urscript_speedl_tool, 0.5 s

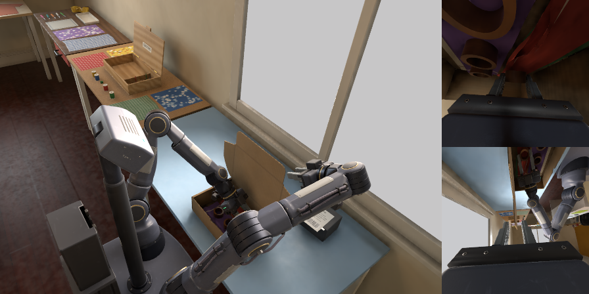R 264 704 741, -47 58 67, -81 0 -58, 26. L 144 1036 807, 59 68 -43, 59 0 80, 43. Base. Camera 1070, 2 63 78, 100 -3 0

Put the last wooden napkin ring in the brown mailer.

speedl(in_tool([0.000, 0.000, 0.000, 0.00, 0.00, 0.00]), a=5) # right
rq_move(194) # right
speedl(in_tool([0.001, 0.000, 0.001, 0.00, 0.00, 0.00]), a=5) # left
rq_move(122) # left
set_base([0.000, 0.000, 0.000])
